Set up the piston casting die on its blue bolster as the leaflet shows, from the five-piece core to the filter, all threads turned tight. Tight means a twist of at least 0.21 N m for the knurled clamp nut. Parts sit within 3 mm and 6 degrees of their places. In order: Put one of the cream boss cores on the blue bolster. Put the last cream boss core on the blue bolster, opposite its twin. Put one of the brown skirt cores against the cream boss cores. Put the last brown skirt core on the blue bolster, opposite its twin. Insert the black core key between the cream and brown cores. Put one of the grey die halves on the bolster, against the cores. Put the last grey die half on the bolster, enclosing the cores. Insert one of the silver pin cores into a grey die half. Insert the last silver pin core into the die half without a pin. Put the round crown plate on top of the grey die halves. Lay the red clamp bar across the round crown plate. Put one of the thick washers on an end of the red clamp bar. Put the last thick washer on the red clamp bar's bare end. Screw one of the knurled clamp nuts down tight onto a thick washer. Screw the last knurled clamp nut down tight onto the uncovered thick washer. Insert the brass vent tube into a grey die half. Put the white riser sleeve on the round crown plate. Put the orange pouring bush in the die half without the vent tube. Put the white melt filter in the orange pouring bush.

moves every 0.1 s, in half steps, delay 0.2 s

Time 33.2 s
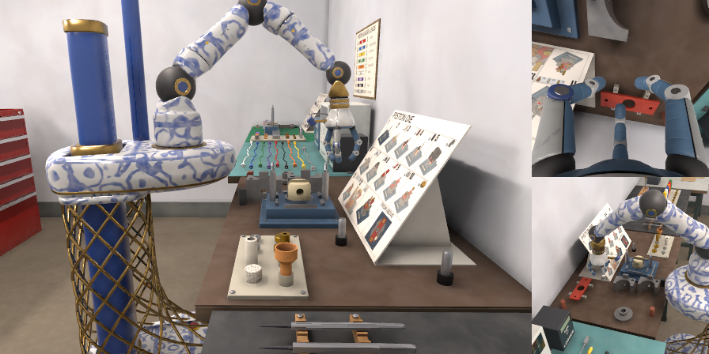C514 R562556542504600493542504590049t500467646i528516646m472516647e494447559

R574510586506524490500e525558538
R573510587506524490500e524564537
R574510588506524490500e526570531
R576510587505522491500
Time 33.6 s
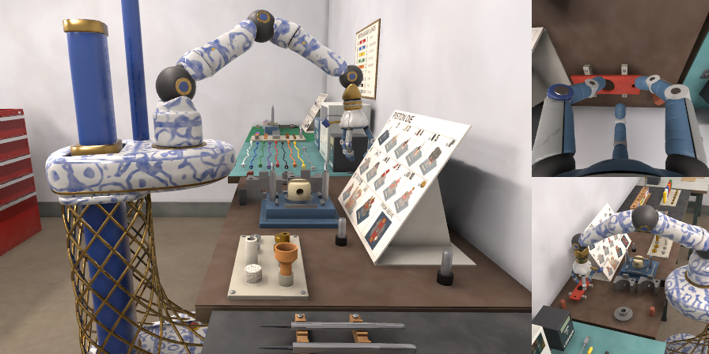C514 R577558560509600496559498581049t500467646i528516646m472516647e499459566

R569512579504516493500
R558514564502510494500
R541520544
R523530523
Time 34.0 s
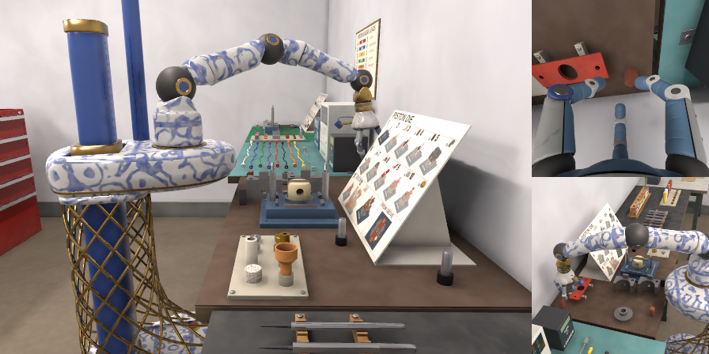C514 R592560576512599496569495572049t500467646i528516646m472516647e506476569

R512528508503500497500
hold
R501502498
hold
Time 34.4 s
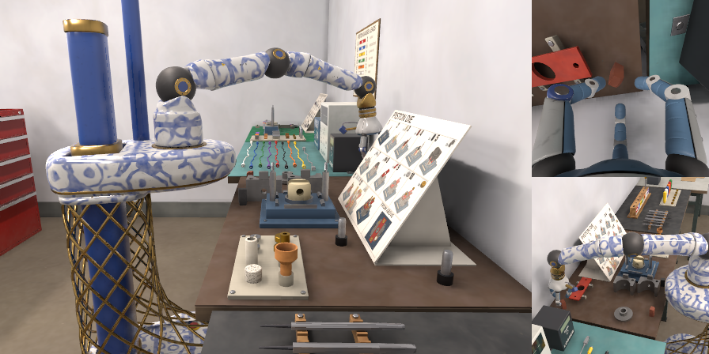C514 R595565579513599496569493572049t500467646i528516646m472516647e509483568

hold
R500510500
R500520497
R500532497502500501500
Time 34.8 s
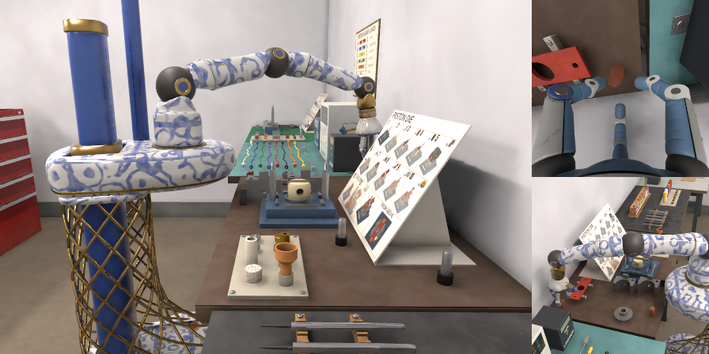C514 R595565579513599497569493572049t500467646i528516646m472516647e509483568

R500538497
R501534498
R501526498
R500514500
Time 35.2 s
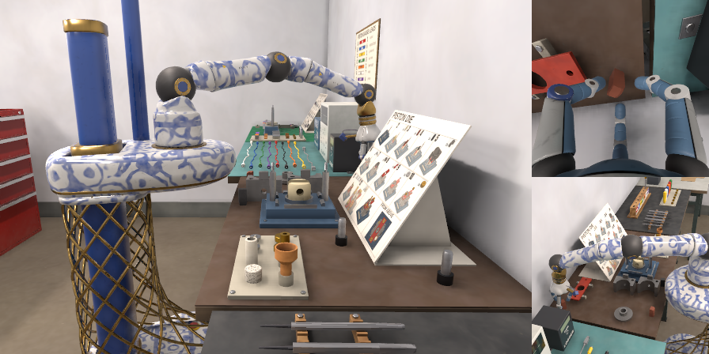C514 R595573579513599497569493572049t500467646i528516646m472516647e510487567

hold
hold
hold
Rt500504500i496498500m504498500
hold
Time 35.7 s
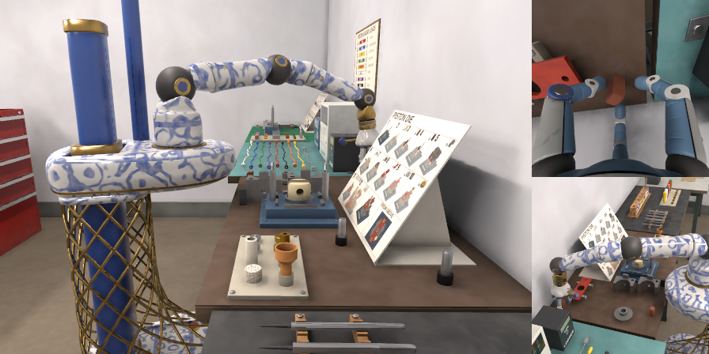C514 R595575579513599497569493572049t500467646i528516646m472516647e510488567

Rt500504500m504498500
Rt500504500i497498500m504498500
Rt500504500i497498500m504498500
Rt500504500i497498500m504497500
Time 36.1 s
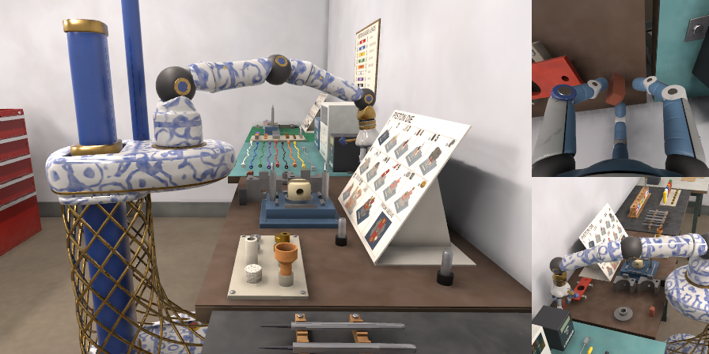C514 R595575579513599497569493572039t500472646i524514646m476514647e510488567

Rt500504500i497498500m504497500
Rt500504500i497498500m504497500
Rt500504500i497498500m505498500
Rt500499500i496498500m505498500
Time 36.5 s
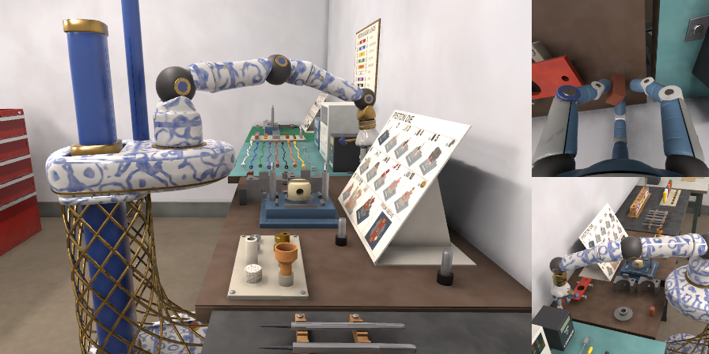C514 R595575579513599497569493572029t500477646i520512646m481511647e510488567

Rm505498500
Ri496498500m500500499
Rt500499500i496498500m499500499
hold
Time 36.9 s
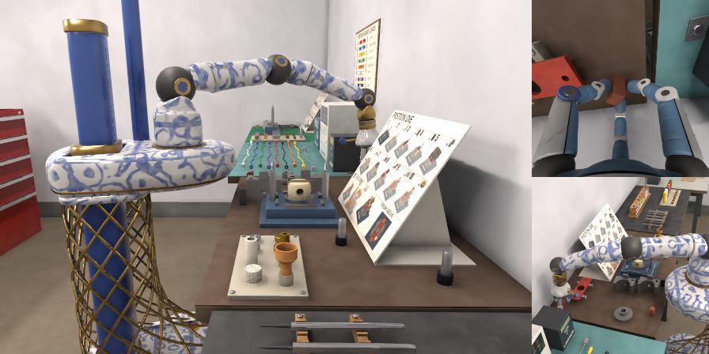C514 R595575579513599497569493572025t500476646i517510646m484509647e510488567

Ri496498500
Ri496498500
Rt500502499i498499499m502499499
Rt500505498i495497496m506496497
Ri495497497
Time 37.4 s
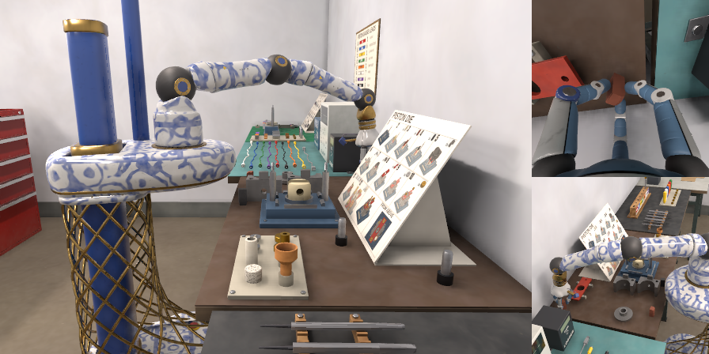C514 R595575579513599497569493572023t500476646i513508647m483510646e510488567

Rt500505499i495496497m506497498
Rt500506498
Ri495496497m504497498
hold
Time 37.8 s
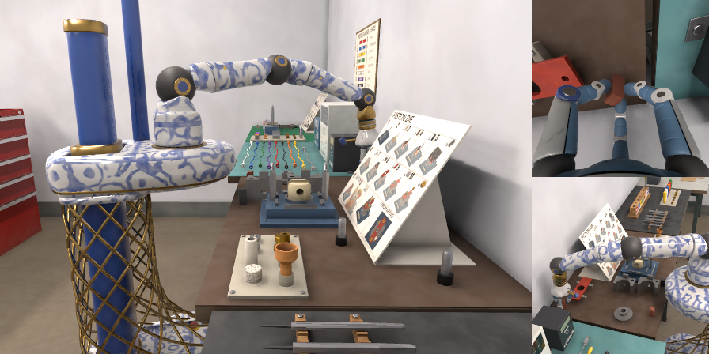C514 R595575579513599497569493572019t500477646i512508645m487509645e510488567

Rt500506498i495495497m503496498
hold
R500488500m504496498
R498470499
R491454489t500507497i495494497m504496498
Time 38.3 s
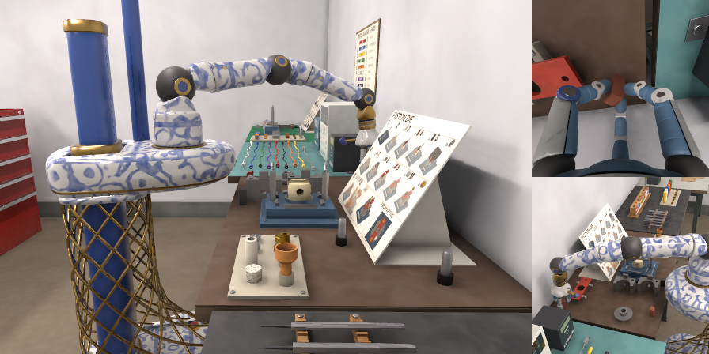C514 R595574579513599497569493572019t500477646i511508645m487509645e510488567

R476446476500502500500t500508497m504495497
R456452456498508499500t500509497m505495497e463416518
R433464437497514497500e449408522
R419474422496520499500i495493496m505495497e444410515
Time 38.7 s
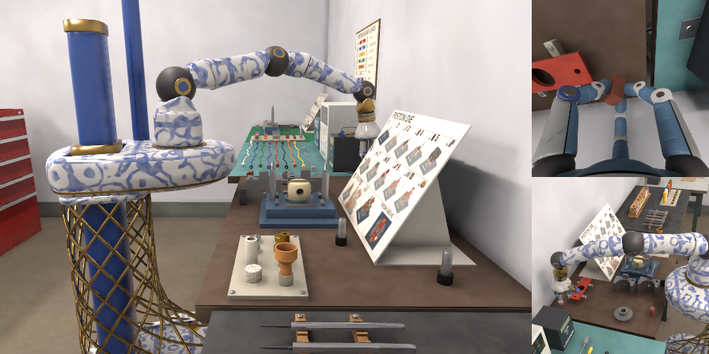C514 R591566576513599498570492571018t500477646i511507645m487508645e505475570

R413476417493526499500e448420508
R415478415492530501500e448434508
R418478415492530501500e452446506
R422478413492532501500
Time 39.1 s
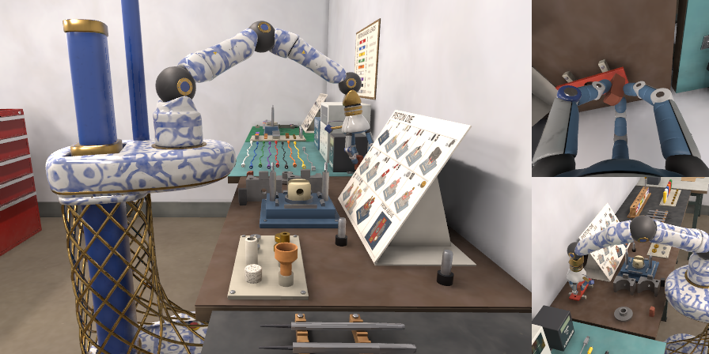C514 R574561560514599492580493560018t500477646i511507645m487508645e494457572

R424476410492532501500
R427476407492532501500
R432478404492530501500
R438478401490530502500t500510495i496493497m504495497
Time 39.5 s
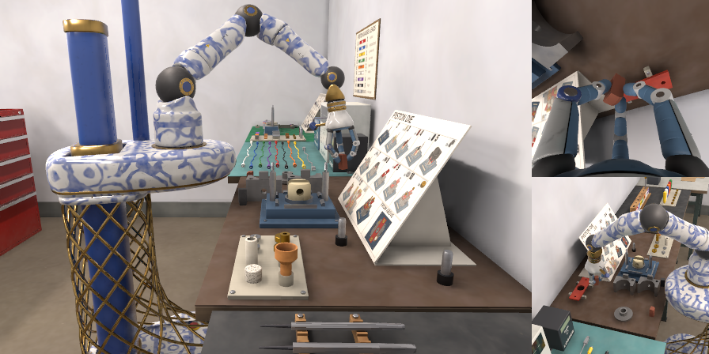C514 R558557542512598485591495542018t500477646i511507645m487508645e486447570

R439478399490532502500e488484492
R443478398490532502500e495488490
R447478396492532501500e502492486
R451478391493530502500
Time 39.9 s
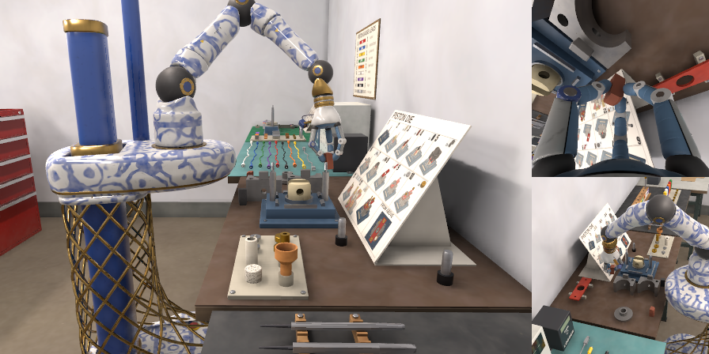C514 R544552521508597477598497521018t500477646i511507645m487508645e482442567

R450476390493526502500
R453480398495518503500
R460486415496512502500t500509496i496493497m503495498
R472500441496506502500
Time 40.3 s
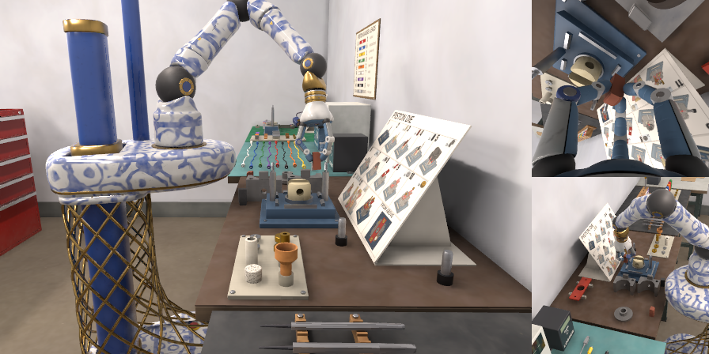C514 R533548499502596472600498502018t500477646i511507645m487508645e484439560

R485520468
R495524488
R500514497
hold
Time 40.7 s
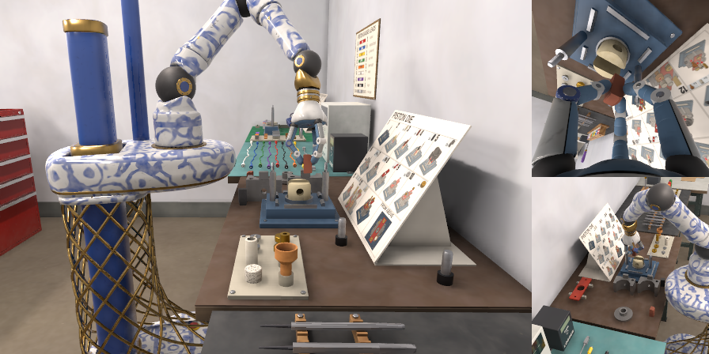C514 R528550489500596471600499498018t500477646i511507645m487508645e487439555

hold
R500498500
R500500500500498503500
R500506500500494506500
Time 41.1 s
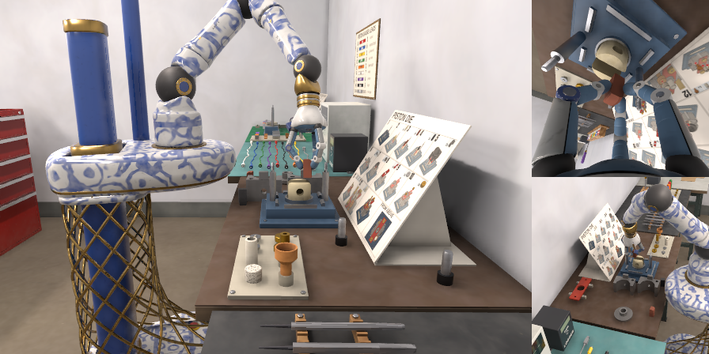C514 R528551489500595470600499498018t500477646i511507645m487508645e487439555

R502510501500494506500
R502510501499496504500
R500506503e506510508
R499504504t500510496m502494498e502506507
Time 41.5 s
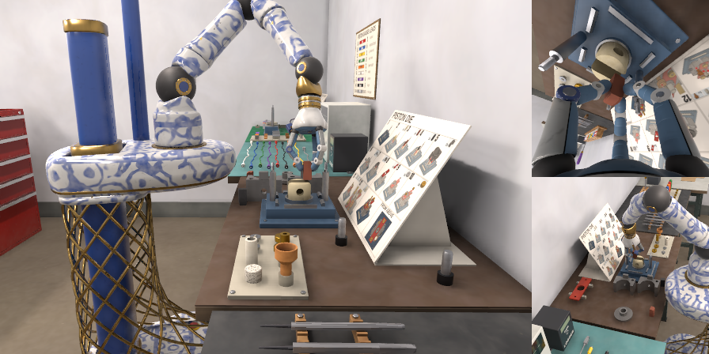C514 R528553489498595470600503502018t500477646i511507645m487508645e489441555

R499504504e500502503
R499504502e503502500
R500504500503500500500e505500491
R501506496511500499500e506492471
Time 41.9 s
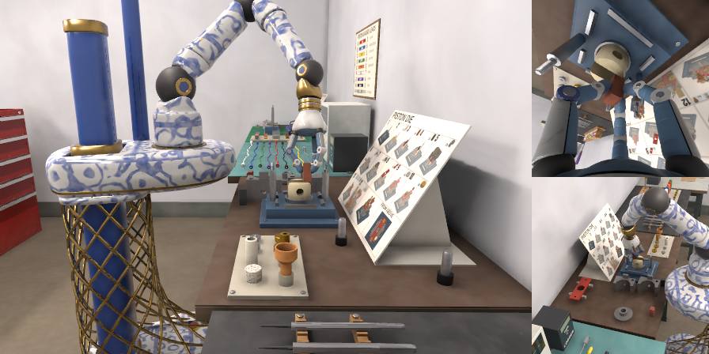C514 R528554490498595470600503502018t500477646i511507645m486507645e490442556

R499506492517500499500
R499506489520500499500
R499508492518500500500t500510496i496498498m506494497
R501508493514500499500
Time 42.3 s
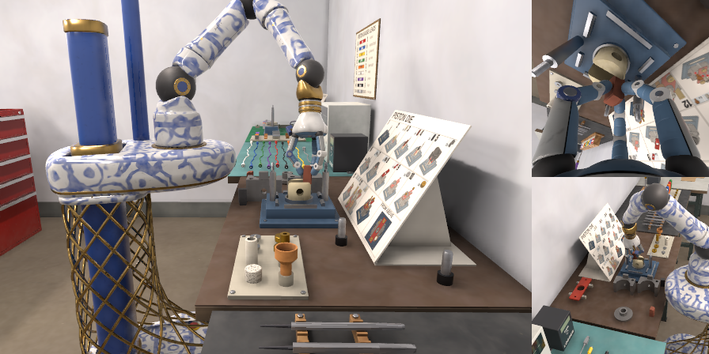C514 R528555489498598480600502502018t500478645i511503645m484508646e491440548

R501510496510500498500i496500499m507493496
R498510499506500500500
R498510499t500507497m508492495
R500510500
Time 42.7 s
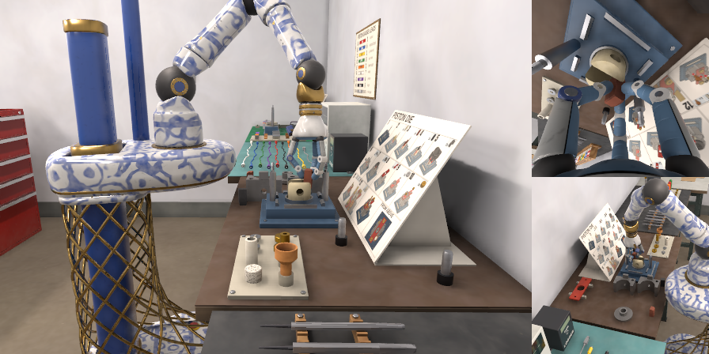C514 R529558488499599488600501502018t500480645i511504645m484508646e493439542

R500510500
R500510500
R498512499i496499498m509491494
R498512499
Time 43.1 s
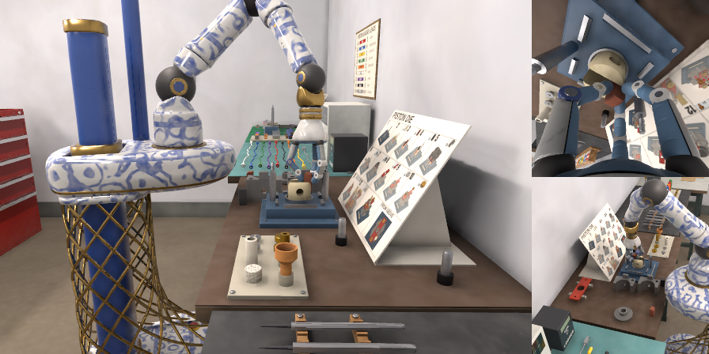C514 R529560488499599488600501502018t500480645i511505645m484508646e494440541

R498512499
R500512500
R498514499
R498512499
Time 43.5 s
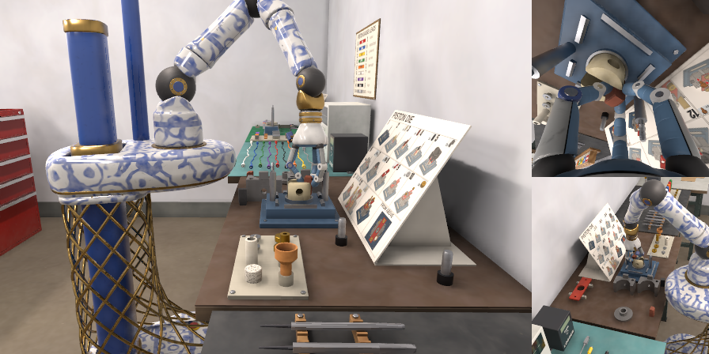C514 R529562488499599488600501502018t500479645i511506645m484508646e496441541

R498510499
hold
Rt500507497i496499498m509492495
R500498500
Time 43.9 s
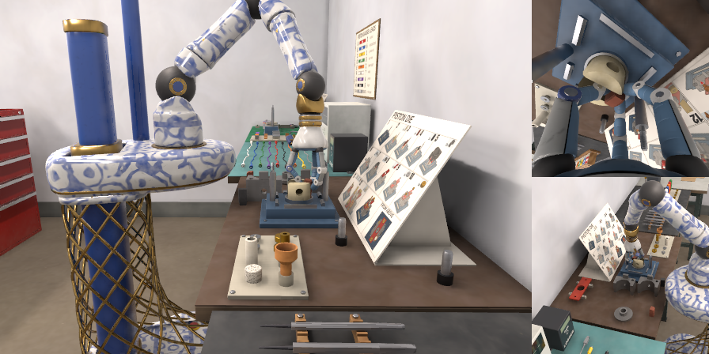C514 R529564488499599488600501502018t500479645i511506645m485508645e497442540

hold
R501500498
hold
hold
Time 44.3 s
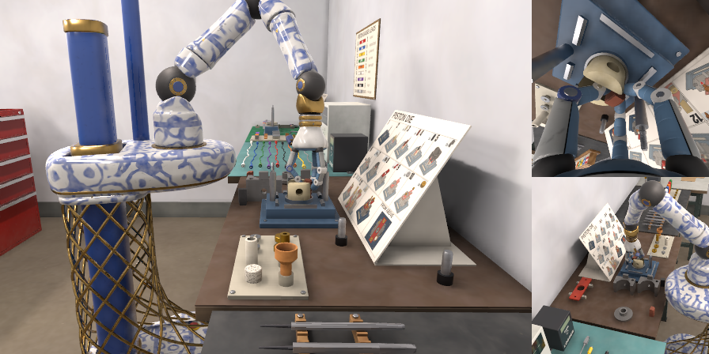C514 R529564488499599488600502502018t500479645i511507645m485508646e496442540

hold
Rt500504498i497499499m506495497
Rt500501500i499500500m501499500
Rt500499500i501501500m499500500
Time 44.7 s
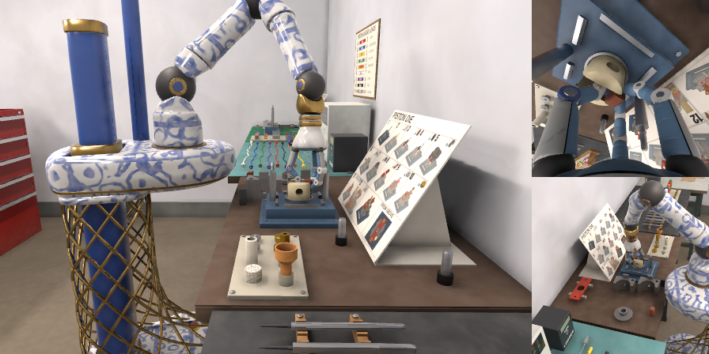C514 R529564488499599488600502502018t500479645i511507645m485508646e496442540

Rt500499500i501501500m499500500
Rt500499500i501501500m499500500
hold
hold
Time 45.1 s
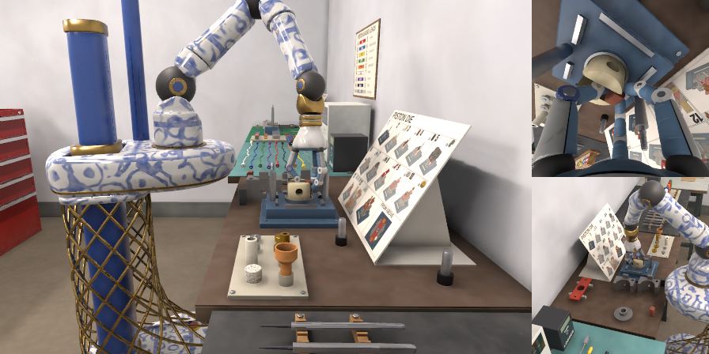C514 R529564488499599488600501502022t500477646i513508645m483509646e496442540

hold
R500494500t500500499
R500480500
R500468500
R500462500
R500468500
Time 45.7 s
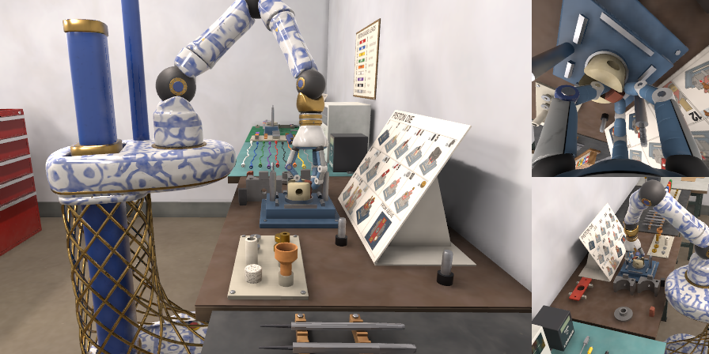C514 R529561488499599488600501502022t500476645i513508645m483509646e494440541

R500482500t500500501i504502500m498502500
Ri507503501m497502500
Rt500501501i507503501m497502500
Rt500500501
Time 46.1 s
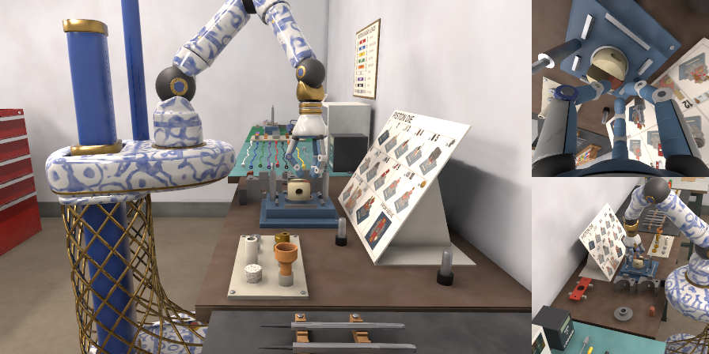C514 R529556488499599488600501502024t500476645i514509645m482510646e492438542

R500496500t500495501i506504500m495503500
R500486500t500491500i509505500m492505500
R500478500t500492500
R500476500
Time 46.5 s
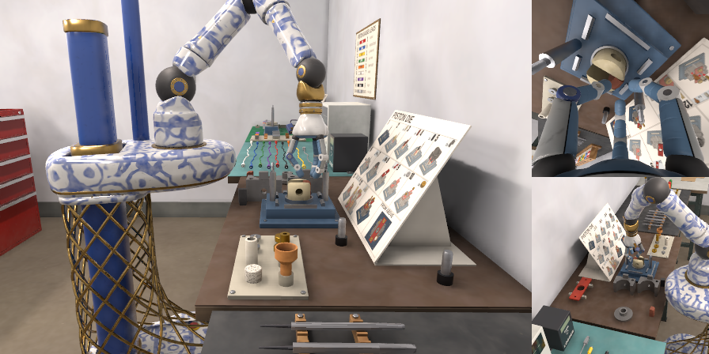C514 R529555488499599488600502502034t500474646i522512646m478512646e491438542

R500482500
R500490500
hold
hold
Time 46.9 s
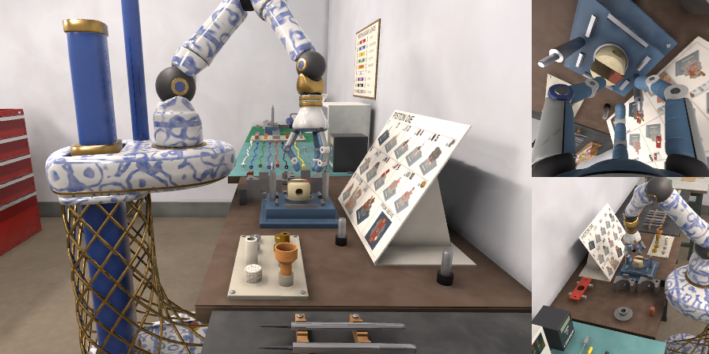C514 R529551488499599488600501502048t500468646i528516646m472516646e489436542

hold
B497497500
B489491500
B480485500
B473479500
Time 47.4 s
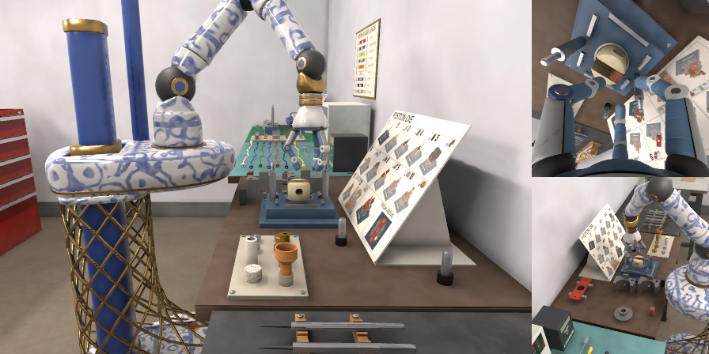C514 R528551486499599487600502502048t500468646i528516646m472516646e488436541

B468474500
B464471500
B463470500
B465472500
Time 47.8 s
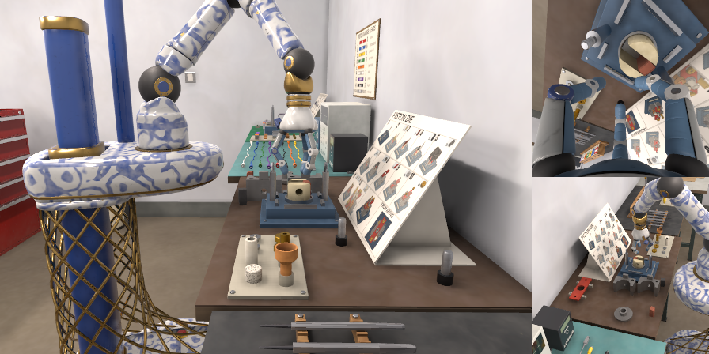C514 R517551473499599488600502502048t500468646i528516646m472516646e477436528

B469475500
B474479500
B482485500
B491493500
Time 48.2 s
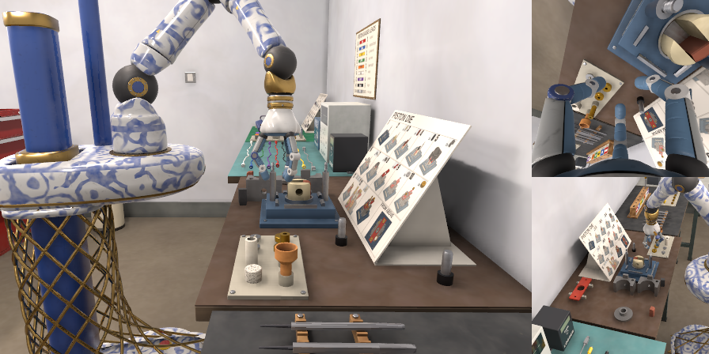C514 R506551460499599488600501502048t500468646i528516646m472516646e467436514

hold
hold
hold
R499480502
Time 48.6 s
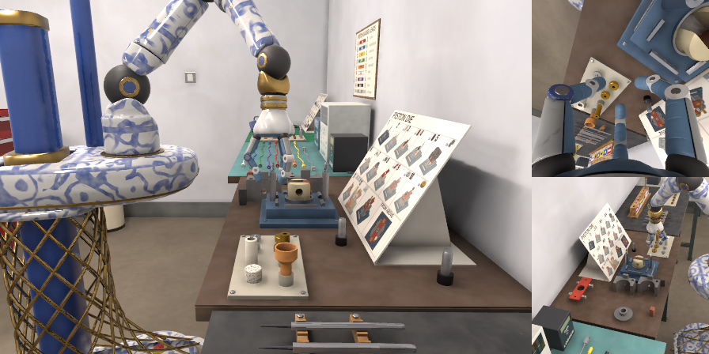C514 R505551458499599488600501502048t500468646i528516646m472516646e465436512

R498460509500498500500
R495448524500490500500
R492448543502480501500
R486464565502466504500
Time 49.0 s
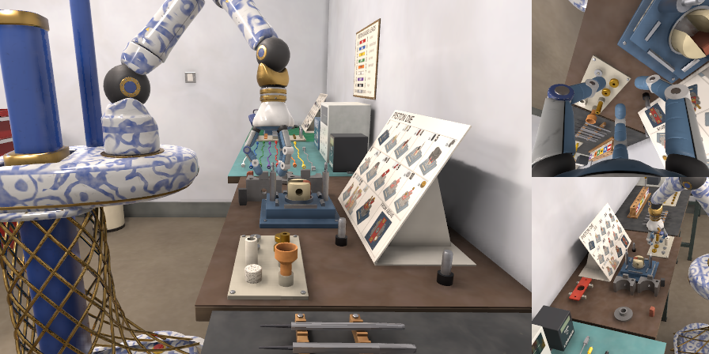C514 R504544460500599488600501505048t500468646i528516646m472516646e459432513

R483486578502454504500
R484502579502444504500
R484508576500438506500
R485510572500436506500
